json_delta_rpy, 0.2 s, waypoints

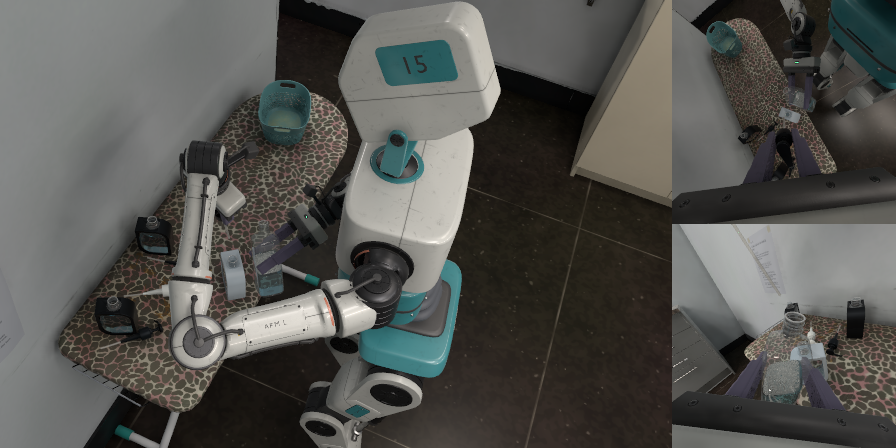R 334 -4 834, 63 66 -41, 51 -75 -42, 61. L 390 80 1094, 5 -34 -94, -86 46 -21, 29. Base. Camera 48 920 2207, 8 -62 -78, -96 -25 10

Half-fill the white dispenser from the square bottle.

{"right": {"position": {"x": -4.1, "y": 21.0, "z": 1.5}, "rotation": {"roll": 7.9, "pitch": 4.4, "yaw": -1.2}, "grip": 0.42}, "left": {"grip": 0.00}}
